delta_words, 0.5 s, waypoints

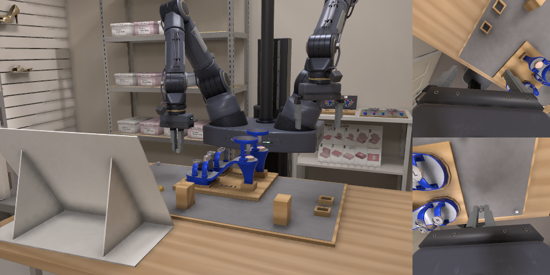R -106 313 1267, 0 100 0, -90 0 43, 13. L 326 205 1084, 0 100 0, -99 0 -11, 110. Base. Camera 1199, 0 22 98, 100 2 0

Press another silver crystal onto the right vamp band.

R right 124 up 42 near 21 ccw 1 close 5 L right 0 B500500500
